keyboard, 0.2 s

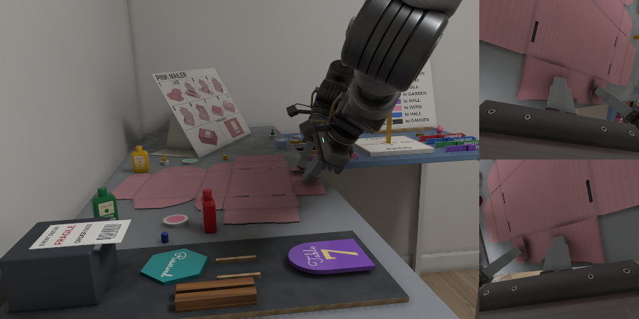R 148 279 1023, -45 79 -41, 2 47 88, 0. L 145 276 899, -43 80 43, 2 -47 88, 0. Base. Camera 305, -1 25 97, 100 5 0

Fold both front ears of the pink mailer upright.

L> f4 w2
